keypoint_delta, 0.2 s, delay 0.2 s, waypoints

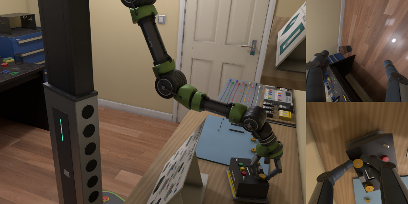R 437 671 855, 1 100 0, -94 0 35, 18, tips 0 -18 145, 12 17 146, -12 18 147. L -613 703 1833, 5 74 67, -12 67 -73, 126, tips 0 75 145, 12 -74 147, -12 -74 147. Base. Camera 1620, 1 41 91, 100 -3 0

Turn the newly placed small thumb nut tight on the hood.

R501500503504501528490501468t500497500i500503500m500503500 L500500501500500498500501499 B500500500
